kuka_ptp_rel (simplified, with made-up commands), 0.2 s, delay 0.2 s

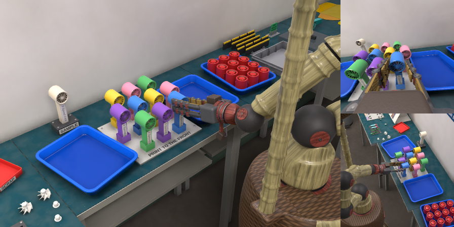R joints -63 -68 77 127 -111 50 142, 374 236 934, 93 25 -27, 23 -97 -9, 47. Torso joints 47. Base. Camera -565 781 1660, 72 -38 -58, -47 -88 -1

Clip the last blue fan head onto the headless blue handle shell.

PTP_REL {A1 0.01, A2 0.24, A3 0.26, A4 -0.11, A5 0.23, A6 -0.31, A7 0.08}
GRIP(37.8)
